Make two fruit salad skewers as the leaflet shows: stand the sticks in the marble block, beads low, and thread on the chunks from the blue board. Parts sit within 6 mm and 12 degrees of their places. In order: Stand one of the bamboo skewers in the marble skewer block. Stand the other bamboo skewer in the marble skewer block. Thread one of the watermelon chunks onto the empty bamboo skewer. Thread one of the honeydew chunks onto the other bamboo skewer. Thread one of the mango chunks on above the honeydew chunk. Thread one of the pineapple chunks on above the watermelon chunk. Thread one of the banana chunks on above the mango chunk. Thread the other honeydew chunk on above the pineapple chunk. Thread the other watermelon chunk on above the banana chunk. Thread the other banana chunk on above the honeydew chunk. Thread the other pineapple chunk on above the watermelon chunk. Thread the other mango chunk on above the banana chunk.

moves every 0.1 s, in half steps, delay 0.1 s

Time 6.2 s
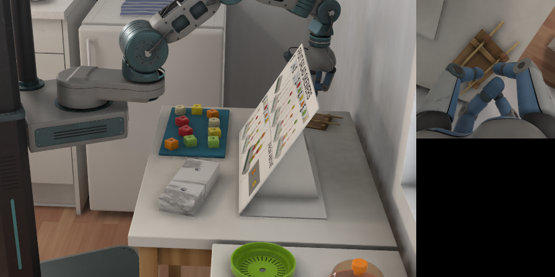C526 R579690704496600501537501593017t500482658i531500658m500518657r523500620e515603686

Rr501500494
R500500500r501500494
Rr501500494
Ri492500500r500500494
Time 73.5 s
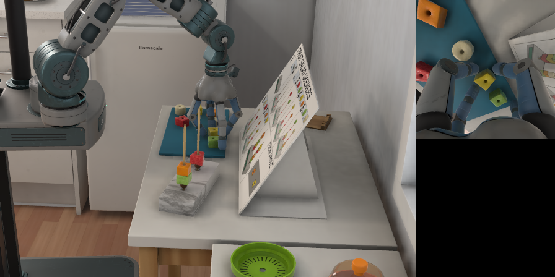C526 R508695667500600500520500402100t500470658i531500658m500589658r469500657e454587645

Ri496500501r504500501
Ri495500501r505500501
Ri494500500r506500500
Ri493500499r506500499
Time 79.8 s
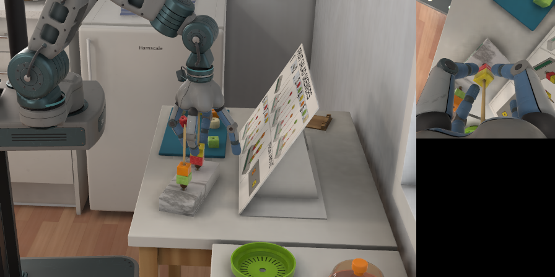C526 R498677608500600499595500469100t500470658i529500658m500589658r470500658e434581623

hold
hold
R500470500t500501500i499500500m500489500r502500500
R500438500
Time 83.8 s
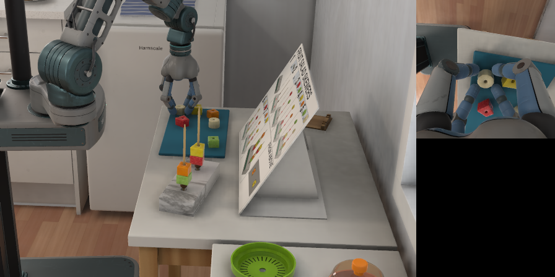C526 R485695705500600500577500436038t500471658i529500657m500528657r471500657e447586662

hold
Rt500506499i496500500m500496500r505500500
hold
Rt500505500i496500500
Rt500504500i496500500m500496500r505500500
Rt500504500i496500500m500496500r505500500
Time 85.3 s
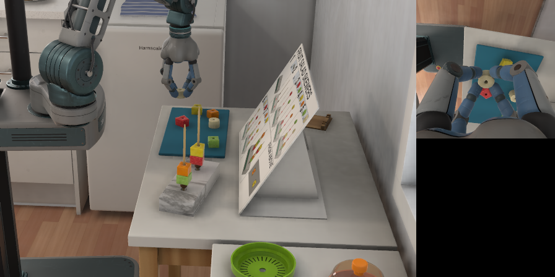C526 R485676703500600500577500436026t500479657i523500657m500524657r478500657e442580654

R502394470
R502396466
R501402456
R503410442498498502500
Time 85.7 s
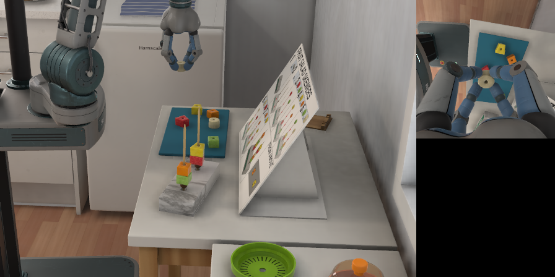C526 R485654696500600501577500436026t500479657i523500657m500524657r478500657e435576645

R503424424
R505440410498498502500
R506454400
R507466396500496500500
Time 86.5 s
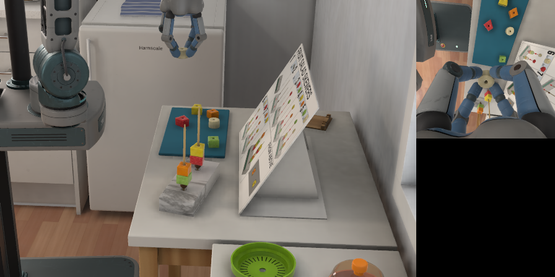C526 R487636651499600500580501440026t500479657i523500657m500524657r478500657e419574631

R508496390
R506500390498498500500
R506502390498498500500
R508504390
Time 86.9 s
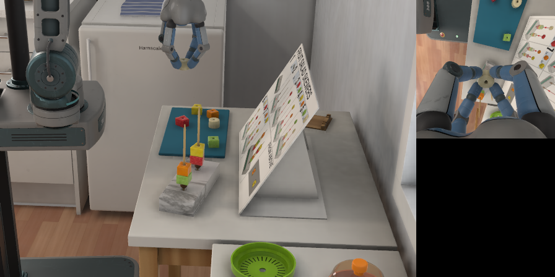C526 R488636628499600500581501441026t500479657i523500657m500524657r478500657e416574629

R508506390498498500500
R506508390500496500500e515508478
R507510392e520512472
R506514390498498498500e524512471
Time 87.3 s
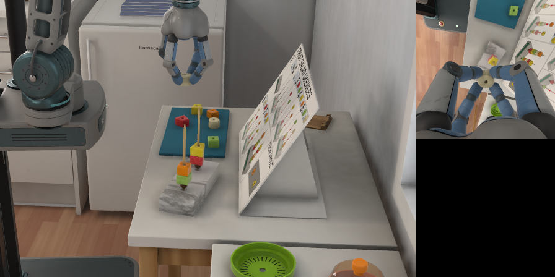C526 R489637604499600501582501443026t500479657i523500657m500524657r478500657e420575625

R507518392498496498500
R505524394
R505528408498498500500
R506528432
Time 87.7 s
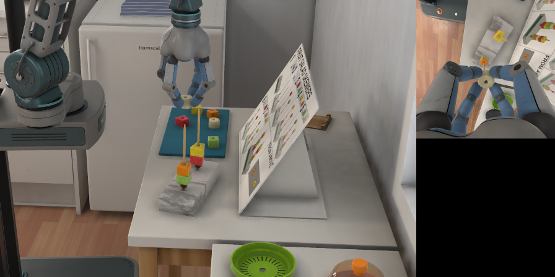C526 R490642583499600501584501445026t500479657i523500657m500524657r478500657e426578617

R505522460
R502510482
Rm500494498
hold
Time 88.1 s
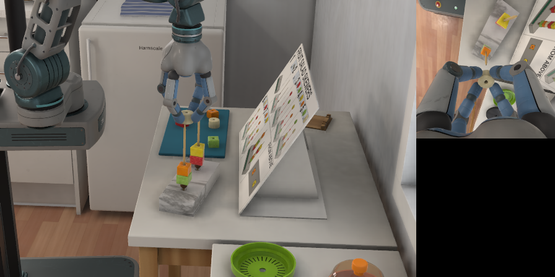C526 R490644579500600500583500445026t500479657i523500657m500524657r478500657e428579615

hold
hold
R498502514
R495506526
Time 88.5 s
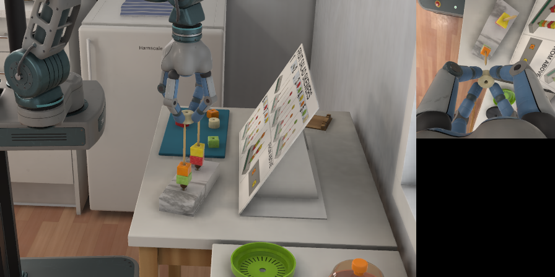C526 R490645581500600500584500445026t500479657i523500657m500524657r478500657e428579616

R493506523
R496508514
R499516506
R500524502
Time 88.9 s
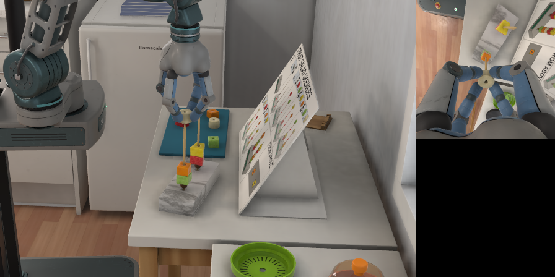C526 R490647584500600500583500445026t500479657i523500657m500524657r478500657e426578617

R500532502
R500538502
R500554504
R497568506
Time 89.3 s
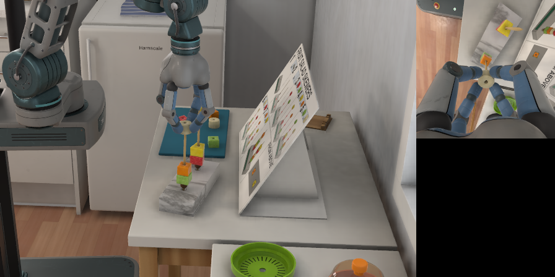C526 R489658585499600500583500445026t500479657i523500657m500524657r478500657e426579617

R498576504
R500574502e509518489
R500554500500498498500e507514491
R498530500e502504496
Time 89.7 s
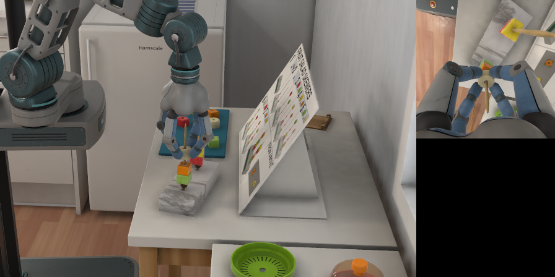C526 R489671585499600500584500445026t500479657i523500657m500524657r478500657e428582615

R502512500e500502498
hold
hold
hold
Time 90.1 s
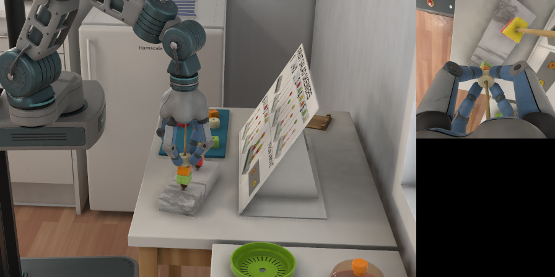C526 R489672585500600500584500446026t500479657i523500657m500524657r478500657e429582615

Rt500503499i495500498m500496499r505500498
Rt500501499i498500499m500499499r502500499
Rt500499500i501500500m500501500r499500500
Rt500497500i503500500m500503500r497500500
Rt500495500i505500500m500505500r495500500
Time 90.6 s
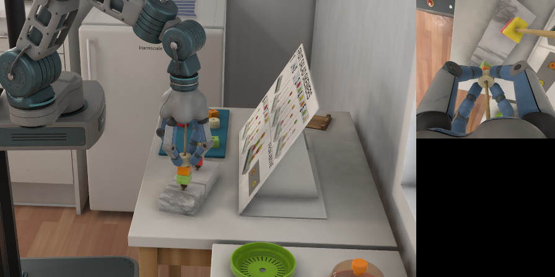C526 R489672585500600500584500446029t500477657i525500657m500525657r476500657e429582615

Rm500504500
Rt500496500i502500500m500501500
Ri501500500r498500500
R500494500m500500501
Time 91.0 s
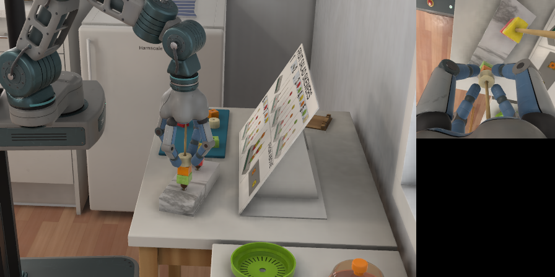C526 R489672585500600500584500446037t500472657i528500657m500528657r472500657e429582615

R500470500t500499500
R500440500m500501500
R500412500
R500398502
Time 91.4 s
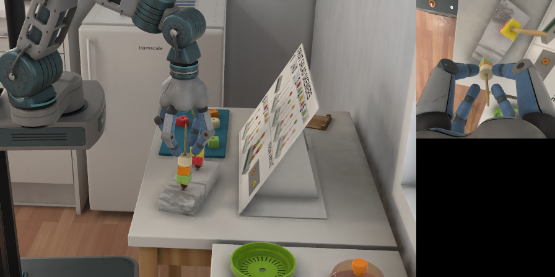C526 R489661585501600500584499446038t500471657i528500657m500529657r472500657e426580616

R504396513500490502500
R507406527500476502500
R514432550500454502500
R518458569500438500500
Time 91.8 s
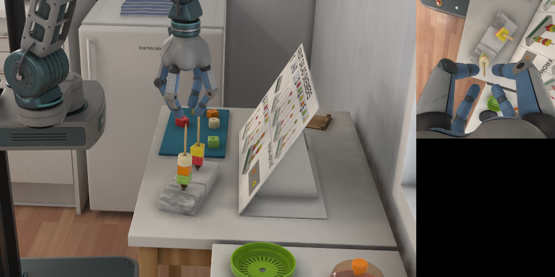C526 R491641590500600499592499462038t500471657i528500657m500529657r472500657e425577620

R521478577500430500500
R521488577500428502500
R523504577502428502500
R522522579502430502500
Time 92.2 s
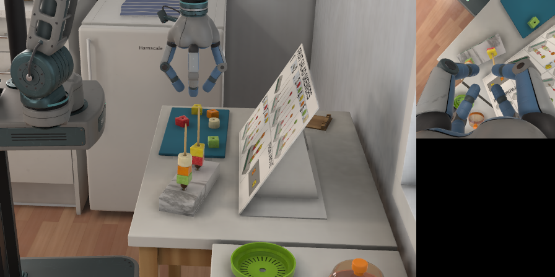C526 R496639607500600500599500514038t500471657i528500657m500529657r472500657e425576624

R519542577500430500500
R521556577500430500500e510508513
R521568577500430500500
R519576575502430500500
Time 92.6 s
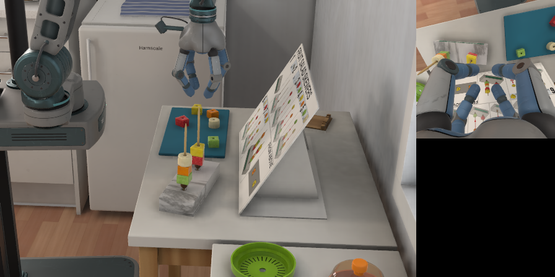C526 R500650624500600499579501562038t500471657i528500657m500529657r472500657e428577628

R521580577502430500500
R521580577502430498500
R519578575500432498500
R519578575500432498500
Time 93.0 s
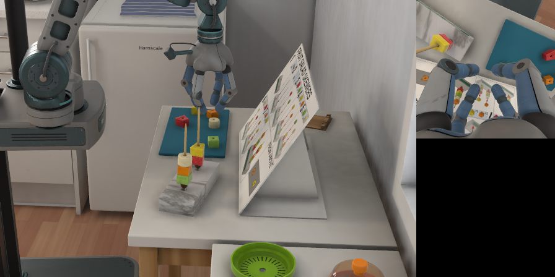C526 R504667640500600500537500593039t500471657i528500657m500529657r472500657e436579632

R519580571500436500500
R517580559500446500500e545530528
R509572537500466498500e534526520
R502556516502484498500
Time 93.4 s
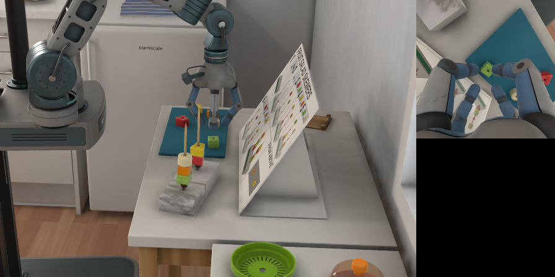C526 R507684653499600499499501600039t500471657i528500657m500529657r472500657e446584638

R501532504
hold
hold
hold
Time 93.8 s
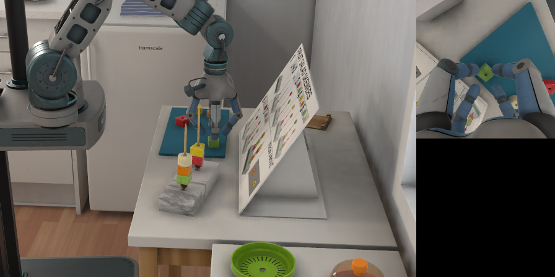C526 R507688653500600500496500600038t500471657i528500657m500529657r472500657e448585638

R502508500
R502518502498498500500
R500526502
R500528500
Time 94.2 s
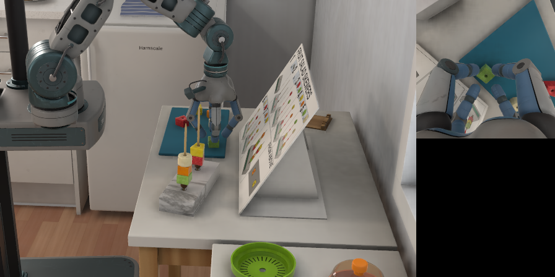C526 R508692653500600499495501600039t500471657i528500657m500529657r472500657e450586639

R500520500
R500512500
hold
hold
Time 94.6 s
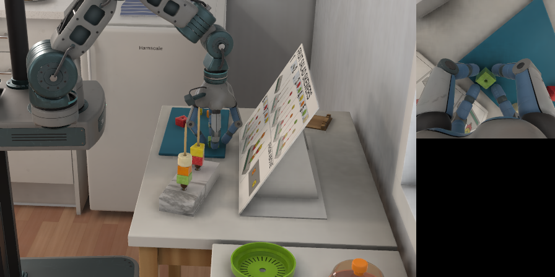C526 R508695653500600499495501600039t500471657i528500657m500529657r472500657e451587639

hold
Rt500504500i496500500m500495500r504500500
hold
Rt500504500r504500500
Rt500504500i496500500m500495500r504500500
Rt500504500i496500500m500495500r504500500
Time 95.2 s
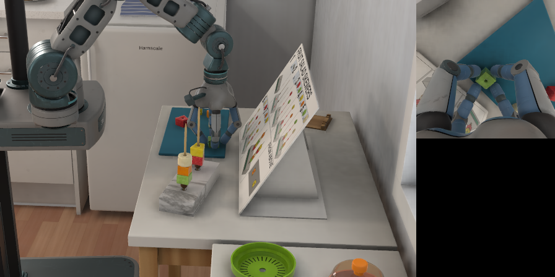C526 R508695653500600499495501600030t500475657i525500657m500524657r475500657e451587639

Rt500504500i496500500r504500500
Rt500504500i496500500m500495500r504500500
Rt500499500i501500500m500501500r502500500
Rt500503499i496500498m500495498r504500498
Rt500505497i492500496m500491495r507500496
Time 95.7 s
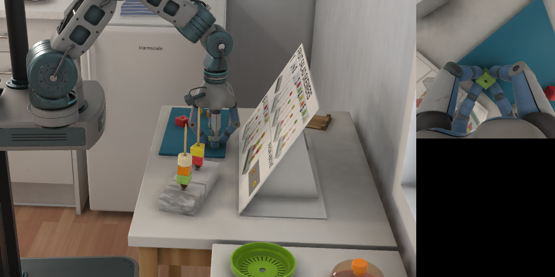C526 R508695653500600499495501600025t500478658i523500658m500522658r479500658e451587639

R500486500t500504498i494500497m500494497r504500497
R500462500i495500498r504500498
R499438494500506500500
R498424484500518500500
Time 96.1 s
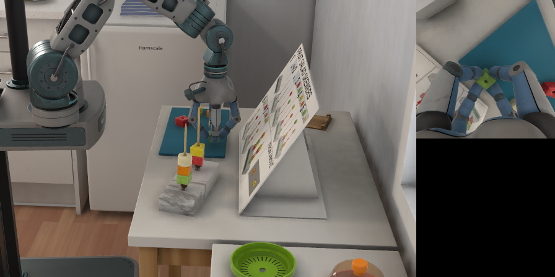C526 R508687653500600499497501600022t500479657i522500657m500521657r479500657e448585638

R496422469500536500500i495500498m500494498r505500498
R492426453500552500500t500504499i494500498r506500498
R491430442500562500500t500504498i493500497m500493497
R491432440500566500500
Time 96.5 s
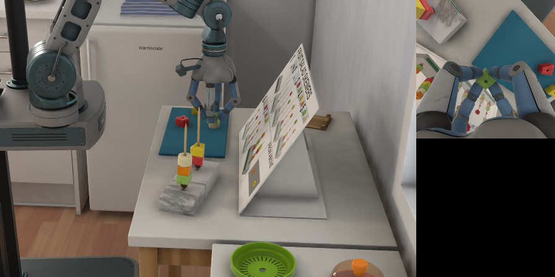C526 R506669642501600500538500593022t500479657i522500657m500521657r479500657e439580634

R491432440500566502500
R491432442500564502500
R491434442500564502500
R491434442500564500500
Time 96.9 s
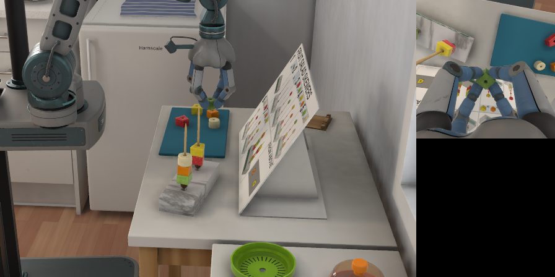C526 R504656631500600500573500569022t500479657i521500657m500520657r479500657e433577630

R493434443500564500500e486502484
R491438440500566502500
R491450440500566502500
R493466443500564500500
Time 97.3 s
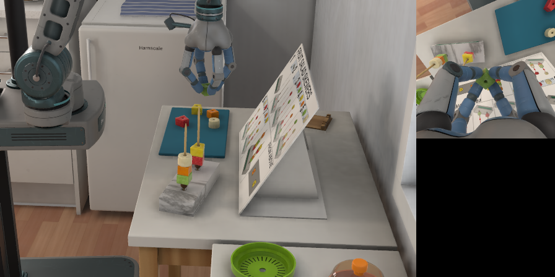C526 R502643618500600500597500526022t500479657i521500657m500520657r480500657e431577626

R493482443500564500500
R491500442500564500500
R492514449500556500500
R495520461500542500500
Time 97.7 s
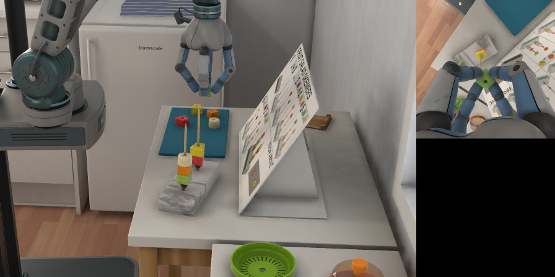C526 R500642607500600500598500481022t500479657i521500657m500520657r480500657e430577623

R497516477498526500500
R499508492498512500500
hold
hold
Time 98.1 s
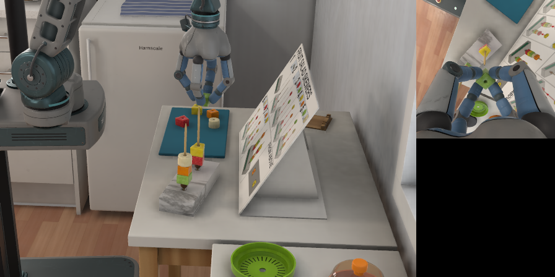C526 R500644603500600500595500468022t500479657i521500657m500520657r480500657e430578623

R500500500
R497502506
R490504515500502500500
R488506519
R490508515
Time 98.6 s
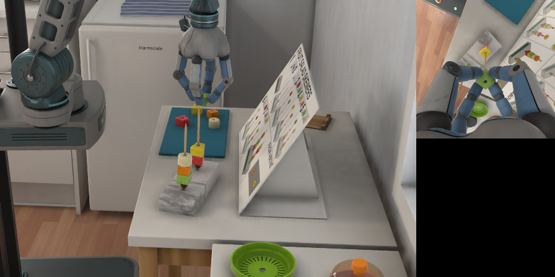C526 R499645605500600500595500468022t500479657i521500657m500520657r480500657e428577623

R495512507
R498520502502502500500
R498528502
R500534504
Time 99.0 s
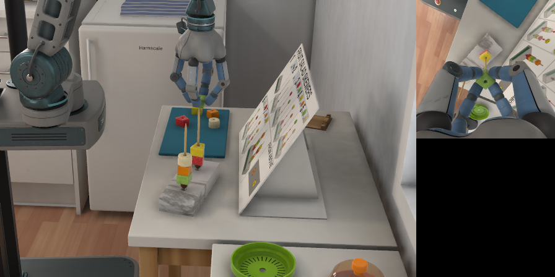C526 R498649607500600500594500467022t500479657i521500657m500520657r480500657e428577623

R499546506
R499562506
R500572504
R500576502e515518494
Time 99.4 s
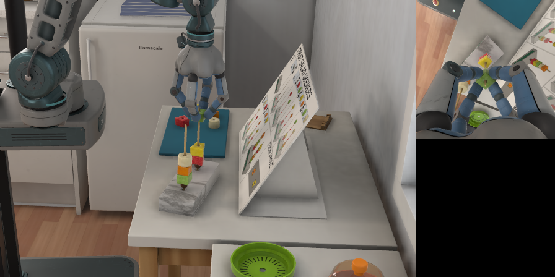C526 R497660608500600500594501467022t500479657i521500657m500520657r480500657e430578623

R500564502
R498542500
R500522500
R500508500
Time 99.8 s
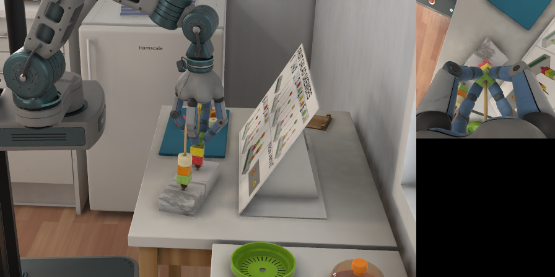C526 R497672608500600500594500467022t500479657i521500657m500520657r480500657e432581622

hold
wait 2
Rt500502500i497500499m500496499r503500499
Rt500499500i501500500m500499500r499500500
Rt500498500i502500500m500502500r498500500
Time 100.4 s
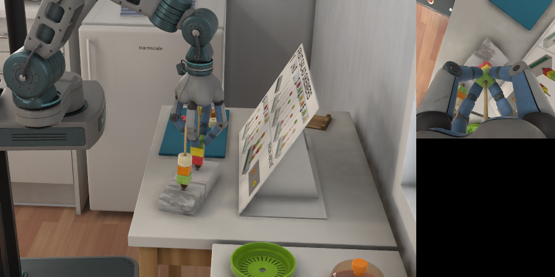C526 R497672608500600500594500467024t500478657i523500657m500521658r478500657e432581622

Rt500496500i504500500m500504500r496500500
Rt500494500i506500500m500508500r493500500
Rm500507500
hold
hold
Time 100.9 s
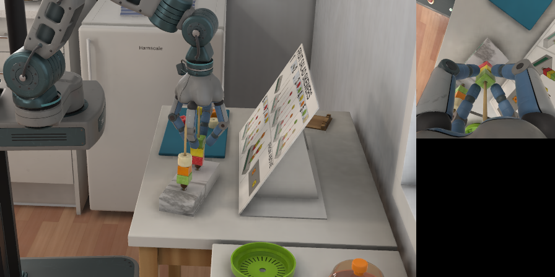C526 R497673608500600500594500467037t500472657i528500657m500528658r472500657e432581622

R500484500
R500456500
R500426500
R500404500
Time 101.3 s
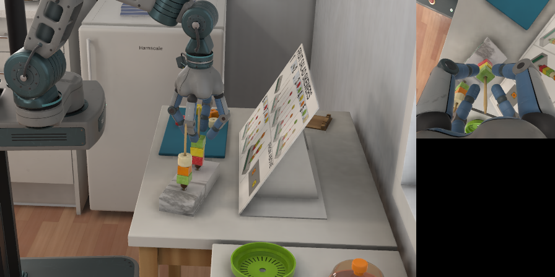C526 R497664608500600500594500467038t500472657i529500657m500529658r471500657e429579623

R499398508
R497404522500504502500
R494438548500510502500
R490490577500516502500
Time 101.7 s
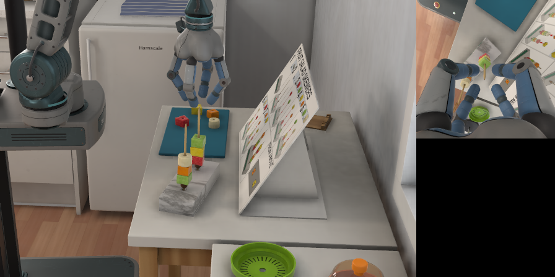C526 R497645613500600500593500464038t500472657i529500657m500529658r471500657e425576625

R488530595500520502500
R488546599500522500500
R488550599500522500500
R486552599502520500500
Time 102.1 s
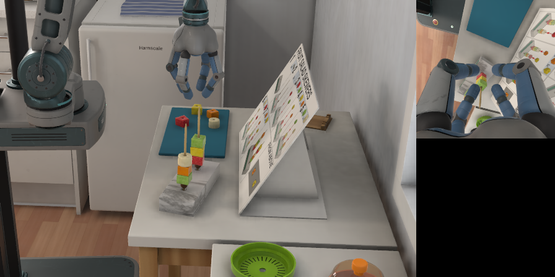C526 R494653634500600499586500449038t500472657i529500657m500529658r471500657e423575630

R486552597502520500500
R486552597502520500500e514508520
R488552597502520500500e519510525
R486550597502520500500
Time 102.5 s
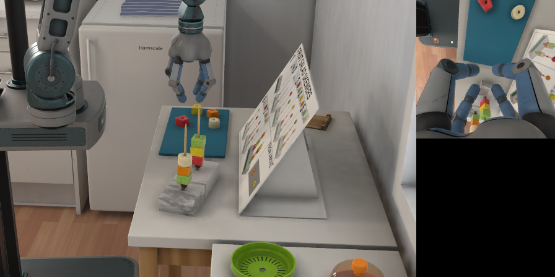C526 R491665655499600499577500437038t500472657i529500657m500529658r471500657e427576634

R486552597502520500500
R488552597502520498500
R488554593502520498500
R487560585502518500500
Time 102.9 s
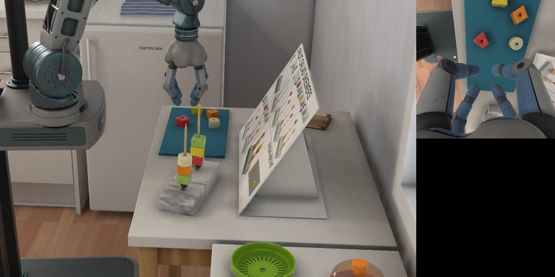C526 R488676675500600500567500426038t500472657i529500657m500529658r471500657e434578642

R492562565502514500500
R495558538502508498500
R498542516502504498500
R500520502
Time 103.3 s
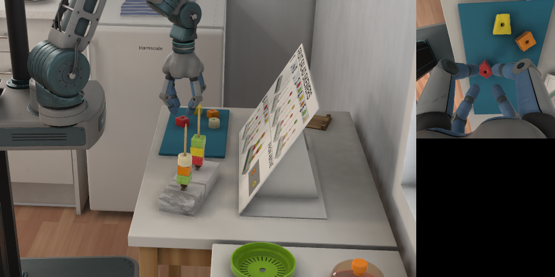C526 R487688685500600500561500421038t500472657i529500657m500529658r471500657e441581649

hold
hold
hold
R500508500
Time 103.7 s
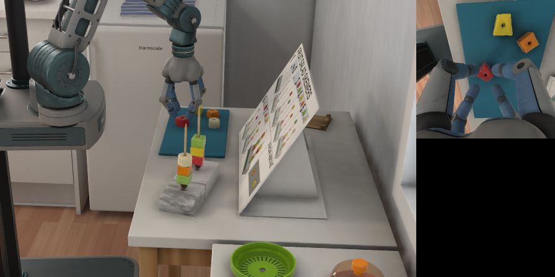C526 R487689685500600500561500421038t500472657i529500657m500529658r471500657e441581649

R500516500498500500500
R500524500
R500528500
R500522500
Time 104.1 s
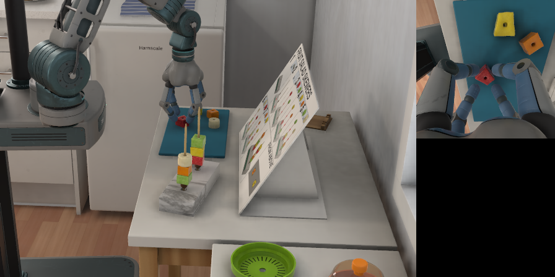C526 R487693685500600499561500421038t500472657i529500657m500529658r471500657e443583651

R500512500
hold
hold
hold
Rt500504500i496500500m500495500r504500500
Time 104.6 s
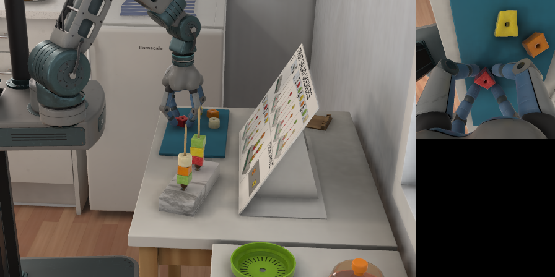C526 R487695685500600500561500421038t500472657i529500657m500529658r471500657e443583651

hold
Rm500495500r504500500
Rt500504500i496500500m500495500r504500500
Rt500504500i496500500m500495500r504500500
Rm500495500r504500501
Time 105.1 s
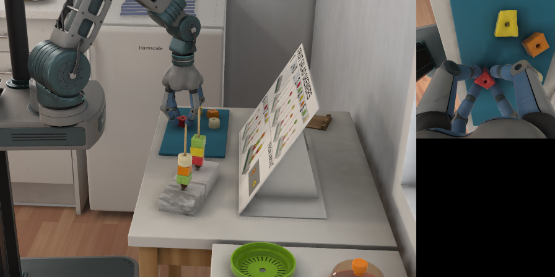C526 R487695685500600500561500421027t500477657i523500657m500523658r477500657e443583651

Rt500499500i496500500m500500499r504500500
Ri496500500m500500499r505500500
Rt500502499i498500499m500495498r503500499
Rt500506498i494500497m500490497r507500497
R500486500t500507498i493500496m500489496r508500496e489500495
R500460500
